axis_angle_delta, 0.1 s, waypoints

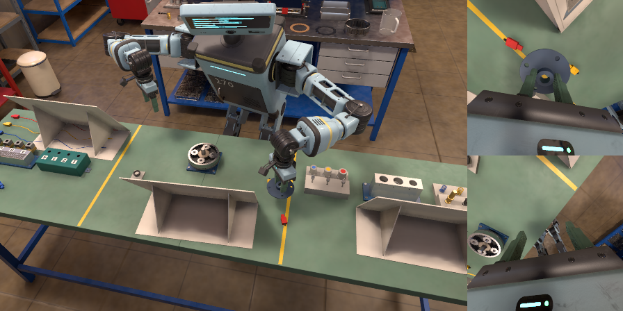R 386 -254 177, 1 0 -100, -44 -90 -1, 79. L 483 387 96, 0 0 -100, -63 -78 0, 33. Base. Camera 1221 633 1055, -60 -35 -72, -48 88 -3

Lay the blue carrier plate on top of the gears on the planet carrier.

right position: 0.0 0.0 0.0; rotation: -0.99 0.14 -0.02 0.7
left position: -1.1 -9.9 1.5; rotation: -0.07 0.09 -0.99 2.5; gripper: 0.0
base: 0.0 0.0 0.0
